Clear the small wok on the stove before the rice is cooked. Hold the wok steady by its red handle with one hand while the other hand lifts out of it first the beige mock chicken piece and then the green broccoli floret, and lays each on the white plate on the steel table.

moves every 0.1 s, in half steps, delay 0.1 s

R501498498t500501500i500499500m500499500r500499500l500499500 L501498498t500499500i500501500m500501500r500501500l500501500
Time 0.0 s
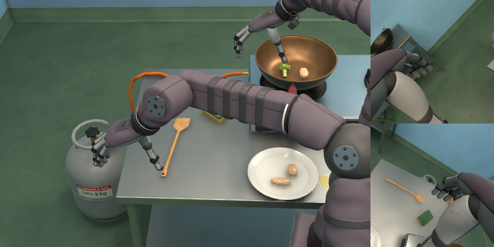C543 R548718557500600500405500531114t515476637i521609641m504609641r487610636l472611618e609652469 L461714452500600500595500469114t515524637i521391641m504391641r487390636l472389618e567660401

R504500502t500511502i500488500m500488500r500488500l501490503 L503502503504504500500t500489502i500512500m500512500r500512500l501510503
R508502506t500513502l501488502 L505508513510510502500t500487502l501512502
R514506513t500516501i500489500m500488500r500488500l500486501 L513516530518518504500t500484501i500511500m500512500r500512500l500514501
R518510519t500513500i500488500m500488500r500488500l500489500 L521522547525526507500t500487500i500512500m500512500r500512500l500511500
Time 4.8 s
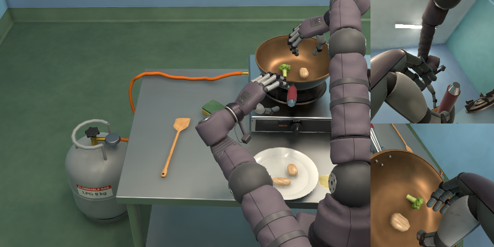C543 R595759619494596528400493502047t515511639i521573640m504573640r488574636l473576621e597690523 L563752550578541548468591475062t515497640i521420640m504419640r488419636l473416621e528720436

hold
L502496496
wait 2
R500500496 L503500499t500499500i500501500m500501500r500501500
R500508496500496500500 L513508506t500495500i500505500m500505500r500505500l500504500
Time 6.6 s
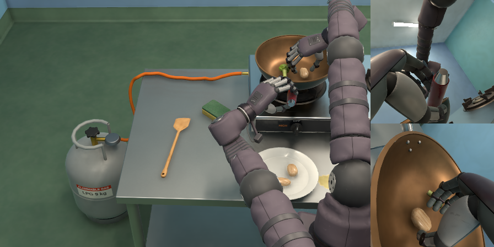C543 R595778618490596527401493488047t515511639i521573640m504573640r488574636l473576621e599700528 L572758556578540548468591475030t516483640i521438641m504438641r488438636l473434621e535730439

Lt499495500m500498500r500505500l500505500
R502502496 Lt499495500r500505500l500505500
Lt500495500r500505500l500505500
Lt500494500r500505500l500505500
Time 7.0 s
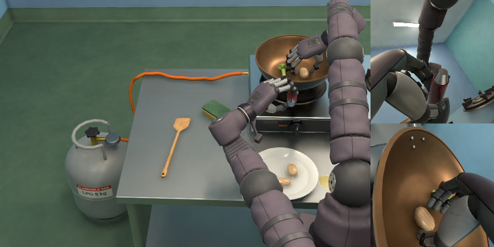C543 R595779618490596527401493488047t515511639i521573640m504573640r488574636l473576621e599700529 L572758556578541548468591475026t515478640i521436641m504437641r488445636l473441621e535730439

Rt500499501 Lt500496499i500503499m500502499r500497500l500498500
Rt500505500i500496500m500495500r500495500l500495500 Lt501491498i500507498m500504499
Lt501486496i499510497m500505498
Ri500495500m500495500r500495500l500495500 Lt501485496m500505498
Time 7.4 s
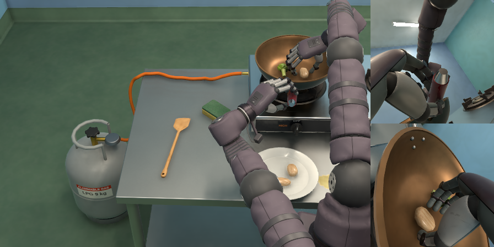C543 R595779618490596527401493488042t514513639i521570640m504570640r488571636l473573621e599700529 L572758556578541548468591475023t515476640i521437641m504437641r488443636l473440621e535730439

Rt501504500i500496500m500495500r500495500l500495500 Lt501484496i499510497m500506498r500501500l500501500
Ri500496500m500495500r500495500l500495500
Rt501504500i500496500m500495500r500495500l500495500
Rt501504500i500496500m500495500r500495500l500495500
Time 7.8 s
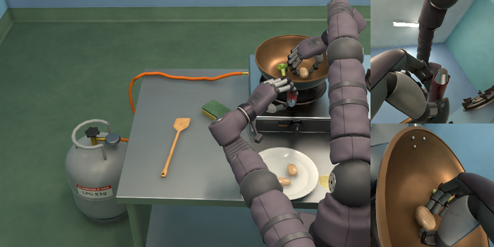C543 R595779618490596527401493488034t514516639i521565640m504564640r488564636l473567621e599700529 L572758556578541548468591475022t515475640i521438641m504438640r488444636l473441621e535730439

Rt501504500i500496500m500495500r500495500l500495500
Rt501504500i500495500m500495500r500495500l500495500
Rt501500500i500495500m500495500r500495500l500495500
Rt502503500i500500499m500500499
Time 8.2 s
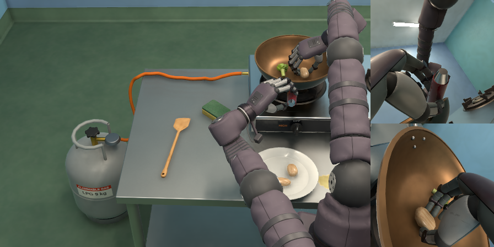C543 R595779618490596527401493488027t514517639i521561641m504559641r488559636l473561621e599700529 L572758556578541548468591475022t515475640i521438641m504438640r488444636l473441621e535730439

Rt502508499i500499499m500500499
R502492496
R500476496i500497499m500498499r500499500l500499500
R500456496i500496499m500497499
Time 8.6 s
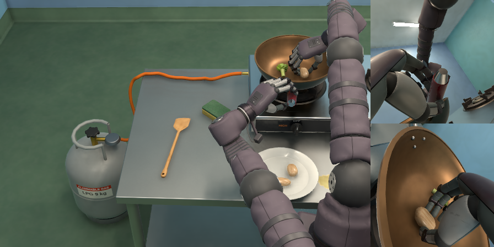C543 R595779618490596527401493488026t514519639i521561641m504559640r488555636l473558621e599700528 L572758556578541548468591475022t515475640i521438641m504438640r488444636l473441621e535730439

R499434493t500506499i499495499r500499500
R498420490
R496408485
R497412483
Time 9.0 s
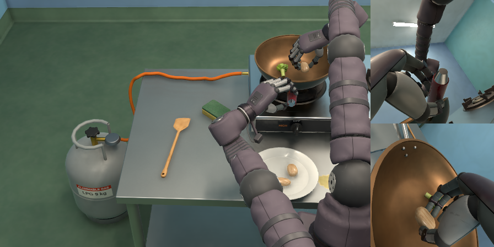C543 R595771617490596527401493488025t515519639i521560641m504558640r488554636l473557621e599696527 L572758556578541548468591475022t515475640i521438641m504438640r488444636l473441621e535730439

R497426483
R498448486
hold
hold
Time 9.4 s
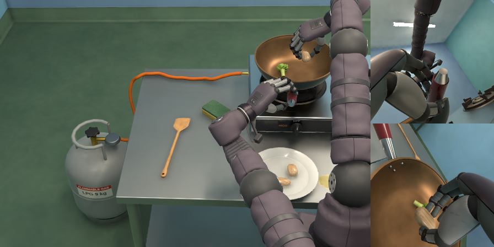C543 R594759615490596527401493488025t514519639i521560641m504558640r488554636l473557621e598690523 L572758556578541548468591475022t515475640i521438641m504438640r488444636l473441621e535730439

hold
hold
R506486476
R510476454
R516466420
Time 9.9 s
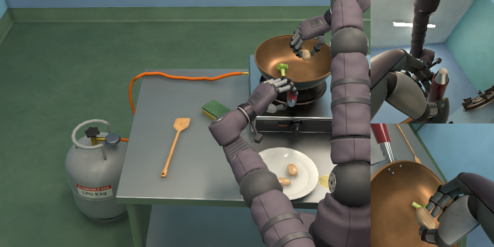C543 R594757615490596526401493488025t514519639i521560641m504558640r488554636l473557621e598689522 L572758556578541548468591475022t515475640i521438641m504438640r488444636l473441621e535730439

R521462393499500502500t499507500m500498500
R522472372496502505500
R524484362495506506500
R519508360493508510500
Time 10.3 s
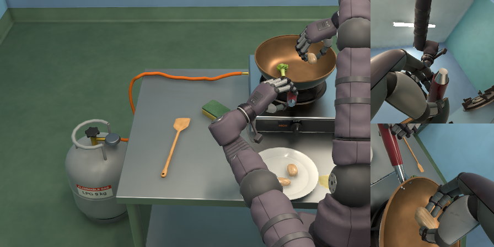C543 R597752600489596527401492488025t513519640i521560641m504559641r488554636l473557621e599675511 L572758556578541548468591475022t515475640i521438641m504438640r488444636l473441621e535730439

R516526361492512512500
R509550366490514513500
R506566374489518515500
R497582385488520517500
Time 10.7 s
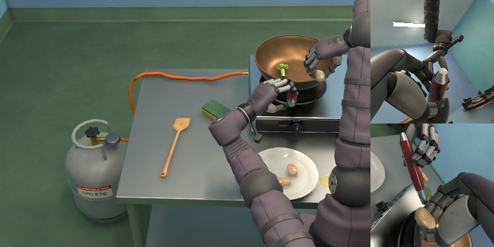C543 R599757575485596524401485496025t513519640i521560641m504559641r488554636l473557621e602662495 L572758556578541548468591475022t515475640i521438641m504438640r488444636l473441621e535730439

R491592393488522517500
R483600400487522514500
R477606409488522512500
R465610416489524510500
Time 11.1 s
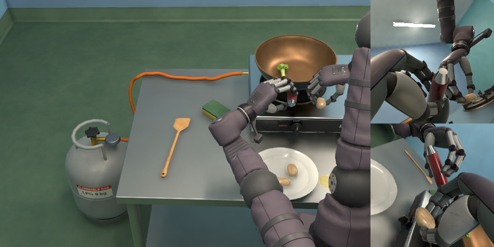C543 R597772558479596520403477509025t513519640i521560641m504559641r488554636l473557621e603662494 L572758556578541548468591475022t515475640i521438641m504438640r488444636l473441621e535730439

R456610423490526509500
R435604429489526504500
R419594437490526498500
R396580449491524490500
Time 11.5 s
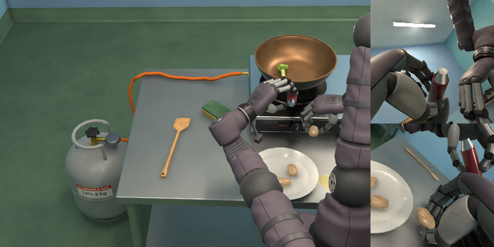C543 R591788548477596518406473522025t513519640i521560641m504559641r488554636l473557621e603664499 L572758556578541548468591475022t515475640i521438641m504438640r488444636l473441621e535730439

R381566462493522482500
R374558474495520476500
R379556485496516474500
R406554491496510479500
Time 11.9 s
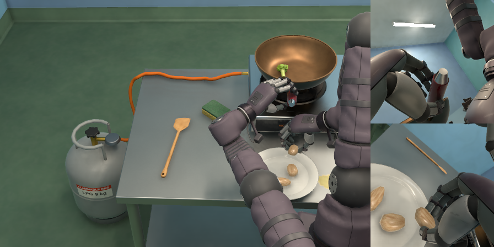C543 R571802541489598516408484537025t513519640i521560641m504559641r488554636l473557621e598666501 L572758556578541548468591475022t515475640i521438641m504438640r488444636l473441621e535730440

R436552496498506484500 Lt500484496
R466544498
R485534500
hold
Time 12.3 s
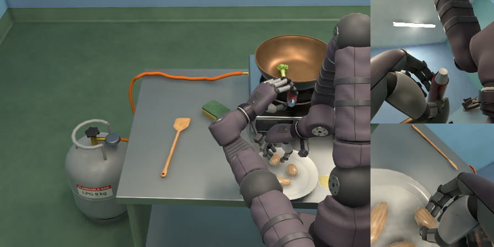C543 R561810540499599515409493540025t513519640i521560641m504559641r488554636l473557621e594670507 L572758556578541548468591475022t515475640i521438641m504438640r488444636l473441621e535730439

R499508497500500500500
hold
Rt501505499i500497499
Rt501504499
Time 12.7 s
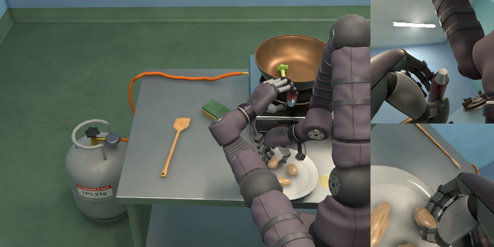C543 R561812540499599515409493540025t513519640i521560641m504559641r488554636l473557621e593671508 L572758556578541548468591475022t515475640i521438641m504438640r488444636l473441621e535730439

hold
Rt500503500i500499500m500499500
R503496499t500501500i499500500m500501500
R503490499t500498500i500502500m500502500r500502500l500502500
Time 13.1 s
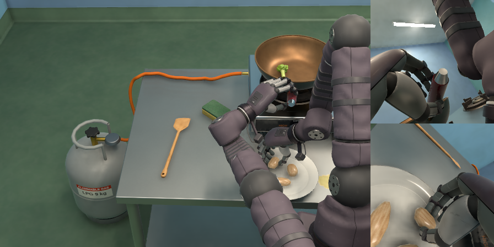C543 R560812540499599515409493540026t513518640i521561641m504559641r488554636l473557621e593671508 L572758556578541548468591475022t515475640i521438641m504438640r488444636l473441621e535730439

R503482499t500496500i500504500m500504500r500505500l500505500
R510470498501500503500t500491500i500510500m500512500r501510499l500515500
R524458495500498504500t501494500i500509500r500516500l500514500
R552448497501496507500t501498500r500512500
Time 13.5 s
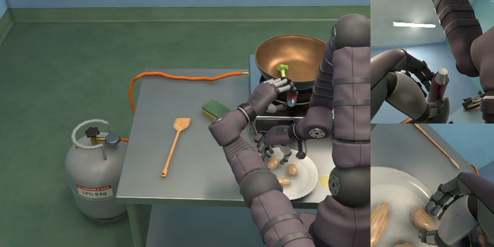C543 R561809540498599515409492540042t513512640i520569641m504568641r488562635l473568621e595668505 L572758556578541548468591475022t515475640i521438641m504438640r488444636l473441621e535730440

R584442498502494510500m500502499l500504500
R609442505505490513500t501501500
R623442513504488515500
R623440524507486514500
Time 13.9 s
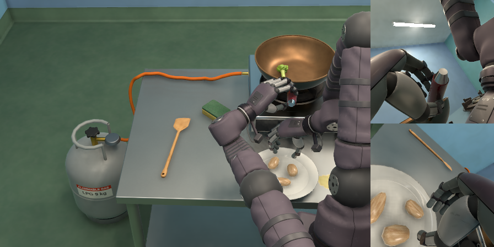C543 R571802541493598516408487537045t514512640i520572641m504572640r488572636l473574621e598664499 L572758556578541548468591475022t515475640i521438641m504438640r488444636l473441621e535730440

R615432536507486510500
R600420547508486506500
R583408559509488504500
R564400568511488500500
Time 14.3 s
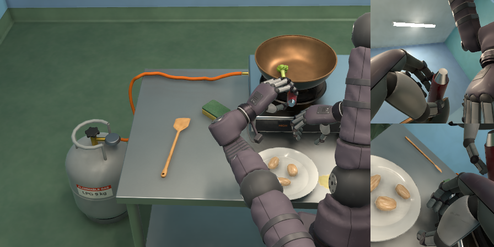C543 R591789548484597520406479528045t515512640i520572641m504572640r488572636l473574621e603662495 L572758556578541548468591475022t515475640i521438641m504438640r488444636l473441621e535730439

R545396575512490499500
R529394581511490496500
R516396586511490494500
R504400594512490492500
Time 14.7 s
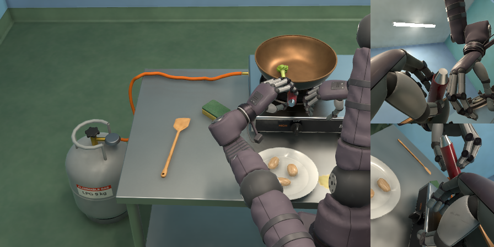C543 R599773560484596524405478521045t515512640i520572641m504572640r488572636l473574621e603660491 L572758556578541548468591475022t515475640i521438641m504438640r488444636l473441621e535730439

R495406599512490492500
R485414607510492491500
R474426611510492491500
R465440618509492489500
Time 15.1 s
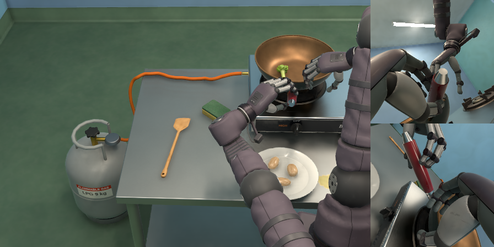C543 R599760575486595529403481515045t515512640i520572641m504572640r488572636l473574621e603660491 L572758556578541548468591475022t515475640i521438641m504438640r488444636l473441621e535730439

R455456620509492489500
R448476621509494491500
R440494620509494491500
R438512615506496492500
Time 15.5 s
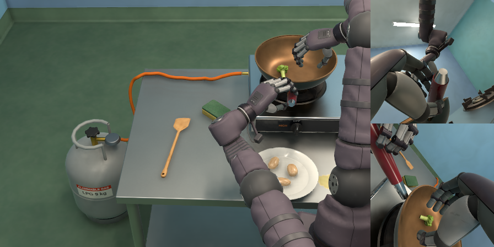C543 R591752597491594532401487510045t515512640i520572641m504572640r488572636l473574621e598667503 L572758556578541548468591475022t515475640i521438641m504438640r488444636l473441621e535730439

R436526609506496492500
R440534594503496493500
R452536573
R467528549
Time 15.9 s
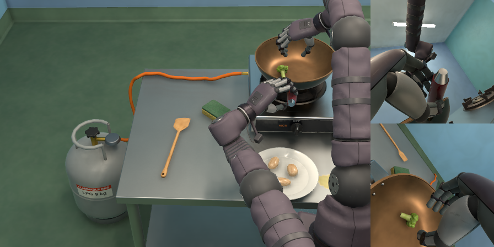C543 R582755613494594534401491507045t515512640i520572641m504572640r488572636l473574621e594675512 L572758556578541548468591475022t515475640i521438641m504438640r488444636l473441621e535730439

R482516525503500499500
hold
hold
hold
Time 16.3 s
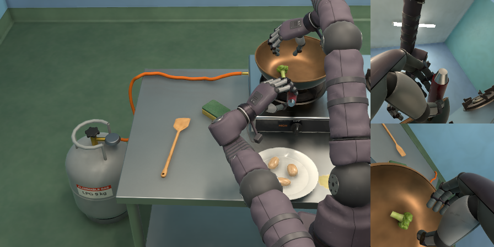C543 R578759619495594534401492507045t515512640i520572641m504572640r488572636l473574621e591681517 L572758556578541548468591475022t514475640i521438641m504438640r488444636l473441621e535730439

hold
R498514495t500494500i501506500m500506501r500507500l500507500
R494534493
R491556490m500504500
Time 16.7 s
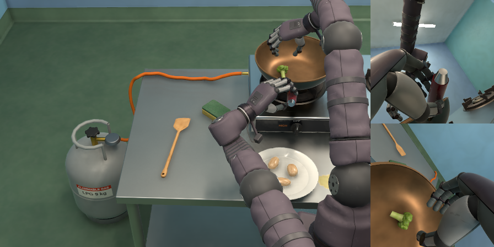C543 R578761619495594535401492507055t515507640i521577641m504577641r488577636l473580621e591682518 L572758556578541548468591475022t514475640i521438641m504438640r488444636l473441621e535730439

R491568490
R493568490
R496560494
R500550496
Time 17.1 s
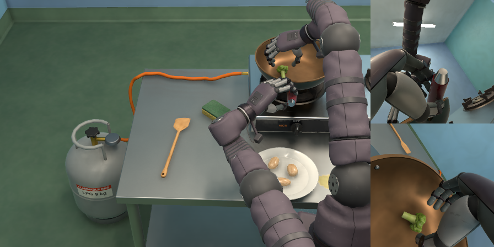C543 R576772618495594535401492507057t515506640i521578641m504578641r488579636l473581621e591684520 L572758556578541548468591475022t514475640i521438641m504438640r488444636l473441621e535730439

R502540496
R501526498
hold
hold
